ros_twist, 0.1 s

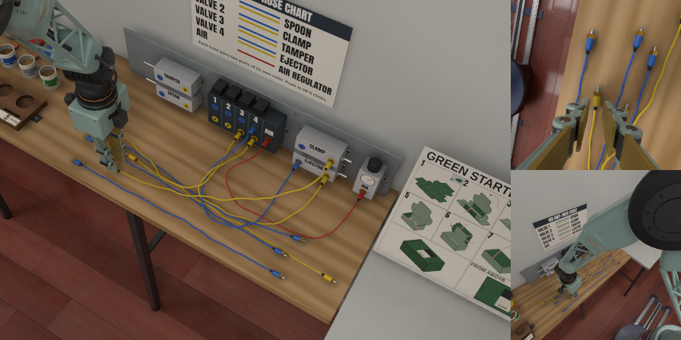R 684 149 907, 0 0 -100, 100 1 0, 22. Base. Camera 33 -484 2098, 54 20 -82, 42 -91 5

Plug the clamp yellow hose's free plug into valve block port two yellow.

twist: {linear: {x: -0.003, y: 0.000, z: -0.092}, angular: {x: 0.00, y: 0.00, z: 0.00}}
gripper: {position: 0.022}
cmd_vel: {linear: {x: 0.000, y: 0.000}, angular: {z: 0.00}}
